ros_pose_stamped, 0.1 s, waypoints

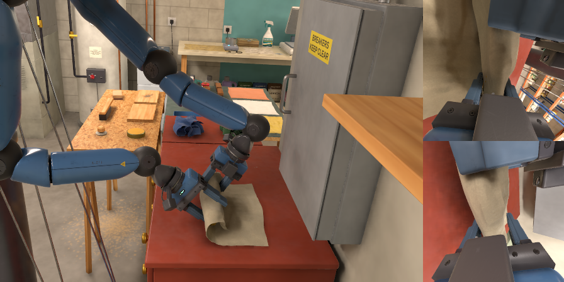R 501 -134 964, 80 0 -60, 60 1 80, 58. L 493 -26 965, -52 0 -86, -86 -1 52, 43. Base. Camera 417 -979 1530, 7 91 -40, 100 -5 6
right_pose: {position: {x: 0.5011, y: -0.1339, z: 0.9645}, orientation: {x: 0.631, y: 0.636, z: 0.314, w: 0.316}}
right_gripper: {position: 0.0575}
left_pose: {position: {x: 0.4926, y: -0.0258, z: 0.9651}, orientation: {x: 0.683, y: -0.680, z: -0.191, w: 0.188}}
left_gripper: {position: 0.0431}
base: {forward: 0.0000, left: 0.0000, turn_left: 0.000}

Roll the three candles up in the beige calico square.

right_pose: {position: {x: 0.5010, y: -0.1340, z: 0.9647}, orientation: {x: 0.633, y: 0.637, z: 0.311, w: 0.312}}
left_pose: {position: {x: 0.4927, y: -0.0254, z: 0.9651}, orientation: {x: 0.679, y: -0.682, z: -0.195, w: 0.192}}
left_gripper: {position: 0.0358}
base: {forward: 0.0003, left: -0.0003, turn_left: 0.000}
